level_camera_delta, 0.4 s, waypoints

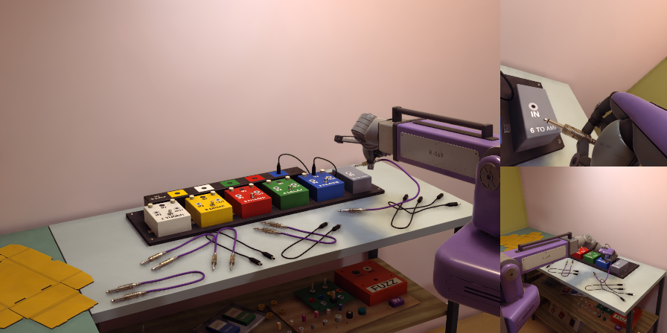R 355 681 1876, 12 96 25, 37 -28 89, 0, tips 18 37 104, 19 57 104, 7 32 70, -8 29 64, -17 31 57. Base. Camera 797, -1 34 94, 100 2 0

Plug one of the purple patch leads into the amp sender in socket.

R494484510502484479500t501506496i502493496m500500499r500500498l501500501 B500500500
